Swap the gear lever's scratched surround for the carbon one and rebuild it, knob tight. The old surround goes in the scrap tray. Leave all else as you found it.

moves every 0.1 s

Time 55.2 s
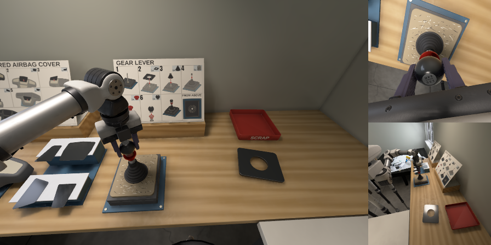C539 R454597332499600500577501564046e418547250

R500499501500445499500e499502500
R500499501500445499500e500500500
R500499501500446500500e499503501
R500499501500446500500e501498500
R500499501500446500500e499501499
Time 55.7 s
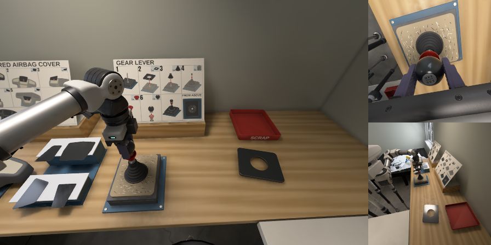C539 R454596333500600500497500600046e418547250

R500499501500445500500e501497499
R500499500500457500500e501498500
R500499500500479500500
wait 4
R500498500
hold
hold
R500500500
hold
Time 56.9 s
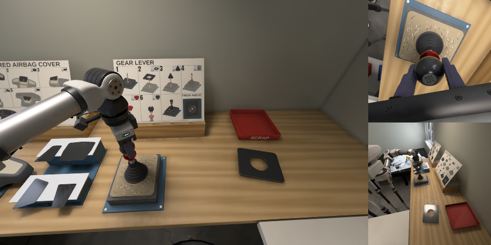C539 R454597333500600500441499581046e418546250

hold
hold
R500500500500500500510
hold
hold
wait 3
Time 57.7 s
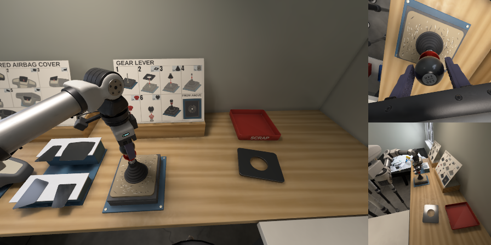C539 R454597333500600500441499581056e418546250

R500500500500508500500
R500499499500528500500
R500499499500545500500
R500500500500551500500
R500500500500552500500
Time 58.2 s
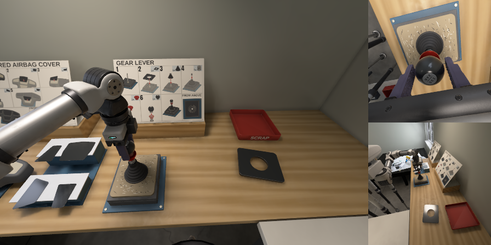C539 R454596333500600500503500600056e416553251

R500500500500552500500e497509503
R500500500500552500500e499504502
R500500500500552500500e499502500
R500500500501552500500e500502500
R500500500501552500500e500499498
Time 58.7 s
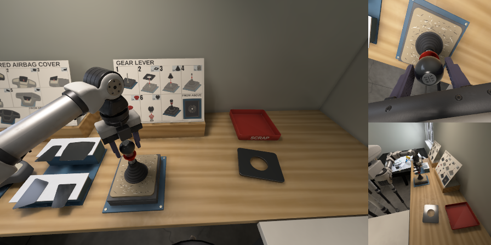C539 R454596332500600500584500554056e415556253

R500500500500552500500e500499499
R500500500500552500500e499503501
R500500500500552500500e500500500
R500500500500552500500e500500500
R500500500500552500500e501496499
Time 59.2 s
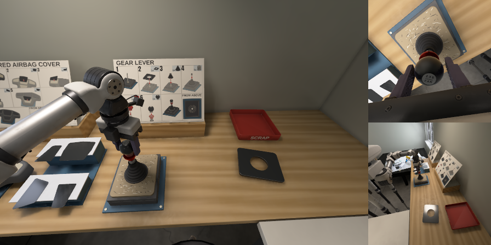C539 R454596332500600500595500470056e415556253

R500500500500552499500
R499500500500552500500e500499499
R500501500501552500500e500500499
R500500500501552500500e501496498
R500500500500552500500e500501501
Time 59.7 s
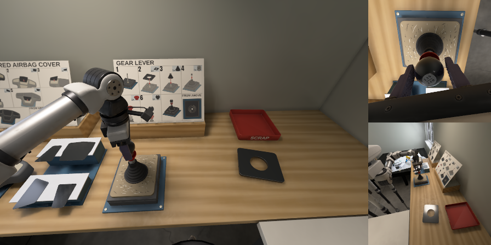C539 R454597333500600501529501404056e415556252

R500500500500552500500e500500501
R500500500500553500500e500501501
R500500500500552500500e500498498
R500500500500552500500e500499499
R500500500500552500500e501496499
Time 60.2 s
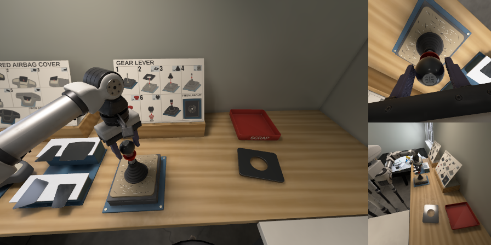C539 R454596333500600500437500422056e415556252

R500500500500552500500e500499500
R500500500500552500500
R500500500500552500500e498507502
R500500500500544500500e501497499
R500499500500524500500
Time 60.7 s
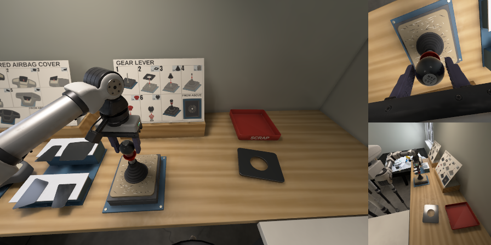C539 R454596332500600500400500508056e415557253

R500500500500508500500
hold
R500500500
hold
R500500500500499500460
R500500500500499500460
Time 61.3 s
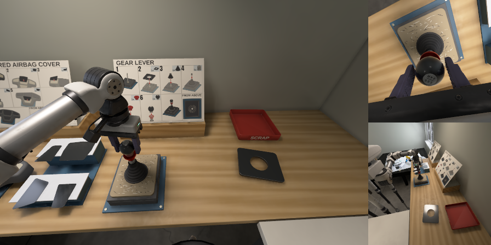C539 R454596332500600500401500510056e415557253

R500500500500499500460
R500500500500497500500
R500500500500494500460
R500500500500478500490
R500500500500458500490e505481493
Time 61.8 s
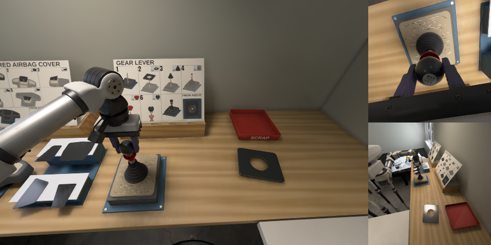C539 R454596333500600500401500486046e415555252

R500500500500447500490
R500500500500444500500
R500500500500444500500e504491497
R500500500500444500500e501499499
R500500500499444500500e500500500
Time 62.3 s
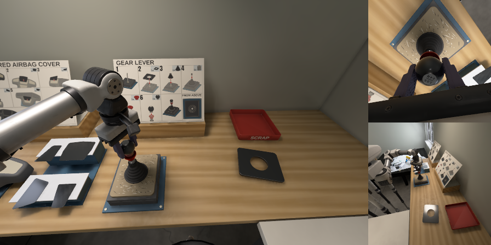C539 R454596333500600500452500412046e418547250

R500499500499444500500e500498500
R500499500499444500500e500499500
R500499500499444500500e499503502
R500499500499444500500e501498501
R500499499499444500500e500499501
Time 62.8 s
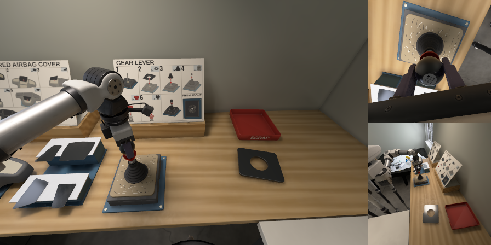C539 R454596333499600501560501420046e418547249

R500499499499444499500e501498500
R500499499499445499500e499503501
R500499499499444499500e501498501
R500499499499444499500e500500501
R500499499499444499500e500501501
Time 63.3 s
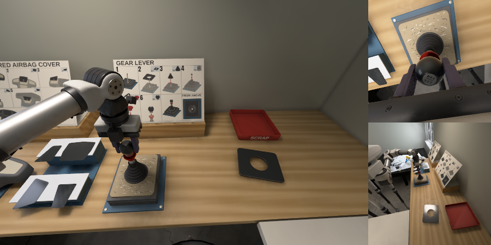C539 R453596333499600501599501511046e418547249

R501499499499444499500e500501501
R501499499499444499500e498504502
R501499499499444499500e500499500
R500499499500444499500e500501500
R500499500500444499500e500500499
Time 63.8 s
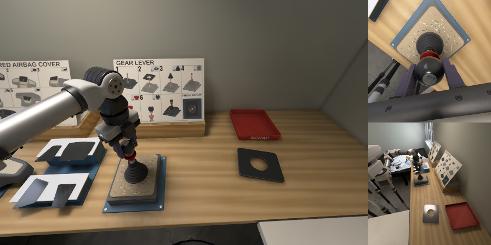C539 R453596332499600500540500591046e418547250

R501499500500444499500e499503500
R501499500500444499500e501498499
R501499500500444499500e500500499
R500499500500446500500e502495498
R500499500500463500500
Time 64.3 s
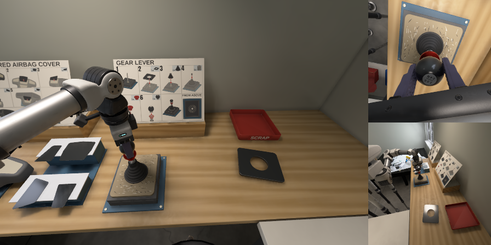C539 R454596333500600500445500584046e419546249

R500499500500485500500
R500499500500497500500
hold
R501499500500500500510
hold
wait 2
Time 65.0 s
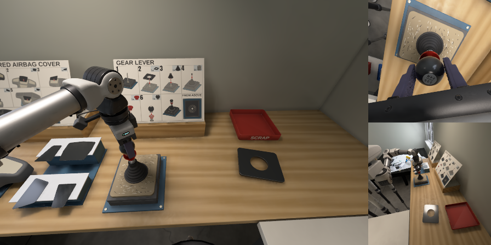C539 R454596333500600500440500580056e419544249

R500499500500501500500
R499500500500517500500
R499501500500538500500
R500502500500550499500
R500501500500552499500
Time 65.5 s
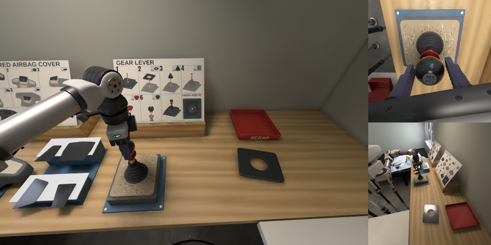C539 R454596333500600500482500598056e417550251

R500500500501552500500e493524509
R500500500501552500500e497511505
R500500500500552500500e498505501
R500500499500552500500e501497499
R500500500501552500500e500500499
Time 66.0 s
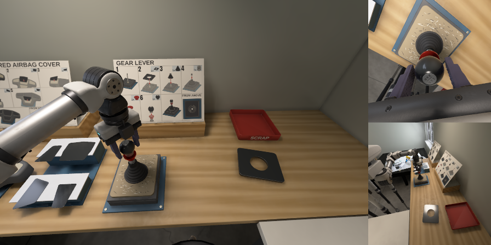C539 R454596332500600500571500570056e415556253

R500500500501552500500e500501500
R500500500500552500500e500500500
R500500500500552500500e500499500
R500500500500552500500e500498499
R500500500500552500500e500499499
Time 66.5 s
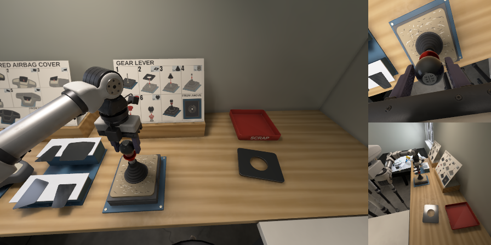C539 R454596332500600500600500490056e415556253

R500500500500552500500e500499499
R500500500501553499500e499505501
R500500500501553499500e500500499
R500500500500552500500e500501501
R500500500500552501500e501496500
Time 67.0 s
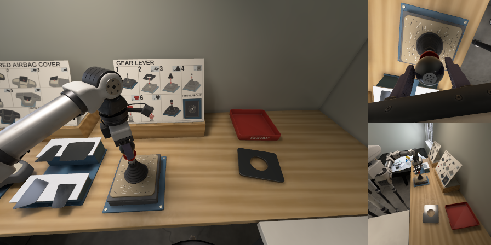C539 R454596332500600500539500408056e415556253

R500501500500552500500e499503501
R500500500500552500500e500499499
R500500500500552500500e500500500
R500499500500552500500e501496499
R500500500500552499500e500500500
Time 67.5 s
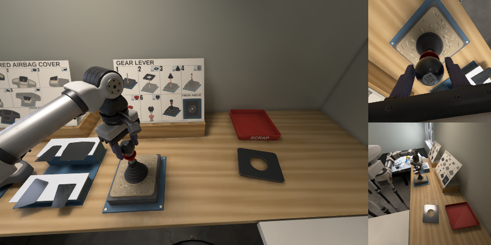C539 R454596332500600500446500416056e415555253

R500500500501552500500e499503500
R500500500501552500500e499503500
R500500500500552500500e499505503
R500500500500551500500
R500500501500535500500
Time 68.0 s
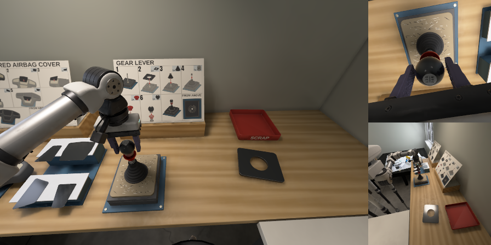C539 R454596332500600500401500487056e414559254

R500500500500514500500
hold
R500500500500500500500
hold
R500501500500500500460
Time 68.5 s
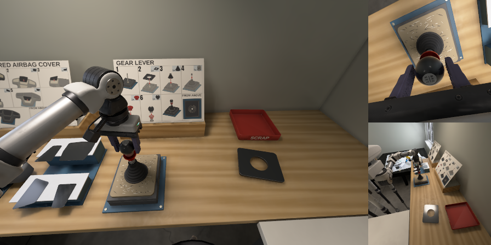C539 R454596333500600500400500509056e414561254

R500500500500499500460
R500500500500499500460
R500500500500497500500
R500500500500494500460
R500500500500478500490
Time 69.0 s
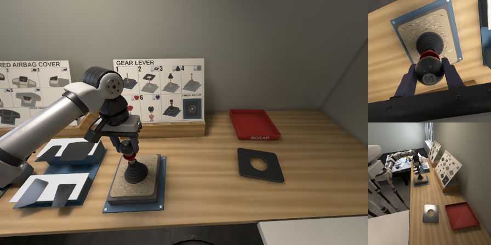C539 R454596333500600500400500506045e414560254

R500500500500458500490
R500500500500447500490e506477492
R500500500499445500500
R500500499499445500500
R500500499499445500500e507482495
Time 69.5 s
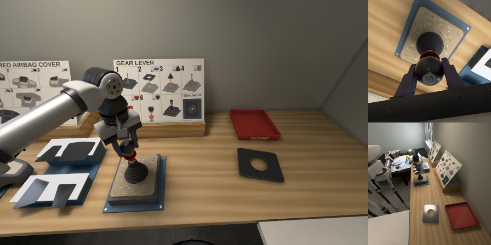C539 R454596333500600501428500431044e417550250

R500500499499444500500e504491498
R500500500499444500500e502495500
R500499500499445500500e500498500
R500499500499445499500e499503502
R501499499499444499500e500500501
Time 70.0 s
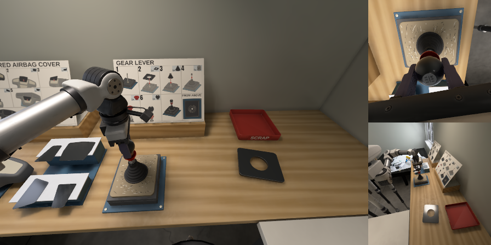C539 R454596333499600501532501405044e418547249

R501499500499444499500e500500501
R501499500499444499500e501498501
R500499500499445499500e499502502
R500499500499445499500e499502502
R500499500499444499500e499502501
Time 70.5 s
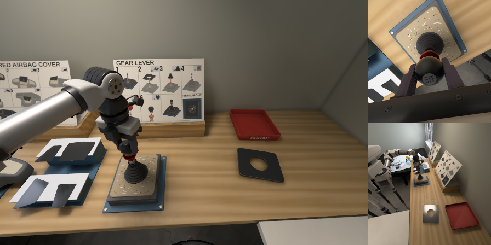C539 R454596333499600501595501469044e418547250

R501499500499444499500e500500500
R501499500500444498500e500500499
R501499500500445498500e499503500
R500499500500445499500e500500499
R500499500500444499500e499501499
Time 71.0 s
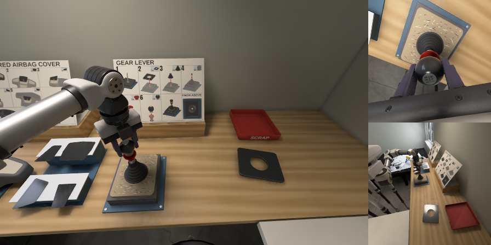C539 R454596333499600500575501566044e418546250

R500499500500444499500e500499499
R500499500500445499500e499503500
R500499500500444499500e498504499
R500499500500444499500e499502499
R500499500500446499500e501498498
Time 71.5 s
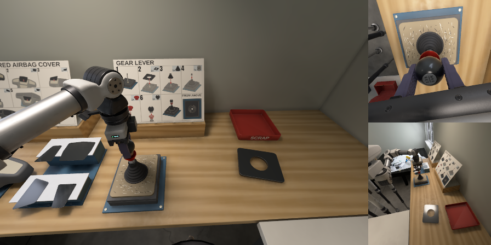C539 R454596333499600500471500596044e418547250

R500499500500463499500e500500498
R500499500500485500500
hold
hold
R500499500501500500512
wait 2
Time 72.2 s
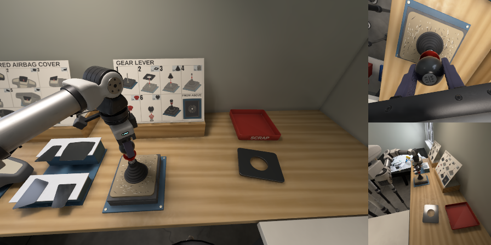C539 R454596332500600500442500581044e418546250

hold
R500499500500500500500
R500500500
R500500500500508500500
R500501500500528500500
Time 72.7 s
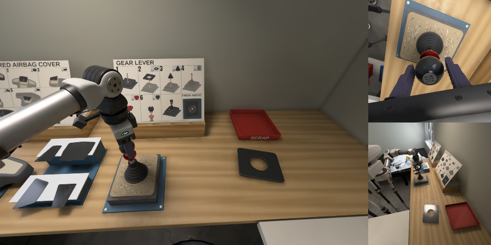C539 R454595333500600500443500582056e418547250

R500501500500545500500
R500501500500551499500e492524507
R501501500500552499500
R500500500501552500500e498507502
R500500500501552500500e500500499
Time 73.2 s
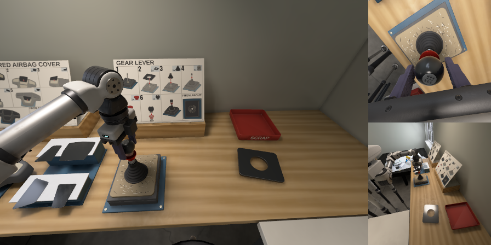C539 R454596333500600500523500597056e415556253

R500500500501552500500e501496498
R500500500500552500500
R500500500500552500500e500499500
R500501500500552500500e500501500
R500500500501552500500e501496498
